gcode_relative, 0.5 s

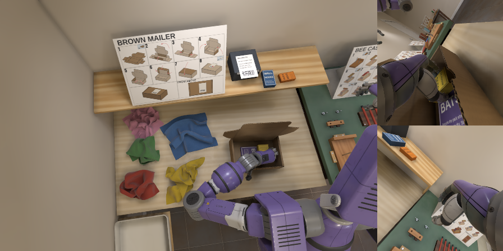R 479 -305 349, 8 -8 -99, 99 13 7, 44, tips 15 17 124, 21 76 125, 4 76 126, -13 76 122. L 355 47 36, 38 -21 -90, 7 98 -20, 55, tips 13 -11 124, 21 -80 125, 4 -82 125, -13 -77 122. Base. Camera 173 462 1216, 32 -3 -95, -13 -99 -1

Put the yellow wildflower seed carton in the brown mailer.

T1 G91 G1 X0.0 Y0.0 Z0.0 A0.0 B0.0 C0.0 S44.6
T2 G91 G1 X0.0 Y0.0 Z0.0 A0.0 B0.0 C0.0 S70.9
T2 M100 (thumb) 3.1 7.1 0.3
T2 M100 (index) 0.0 -5.3 0.0
T2 M100 (middle) 0.0 -4.3 0.0
T2 M100 (ring) -0.1 -8.3 0.0
